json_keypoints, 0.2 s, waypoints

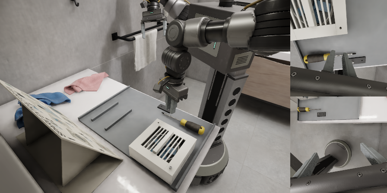R 353 -152 273, 14 41 -90, 71 -68 -20, 110. L 468 252 103, 0 0 -100, 15 -99 0, 20. Base. Camera 758 675 527, -32 -74 -59, -92 39 0
{"right": {"points": [336.8, -201.6, 381.2, 307.4, -107.9, 286.4, 399.0, -196.2, 259.8]}, "left": {"points": [467.5, 251.1, 223.3, 470.8, 232.0, 103.2, 464.8, 271.4, 103.4]}, "base": [0.0, 0.0, 0.000]}

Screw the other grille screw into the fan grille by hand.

{"right": {"points": [337.2, -201.2, 381.3, 307.8, -107.5, 286.6, 399.4, -195.8, 260.0]}, "left": {"points": [439.2, 198.4, 214.1, 449.5, 181.7, 94.1, 427.5, 214.9, 94.2]}}
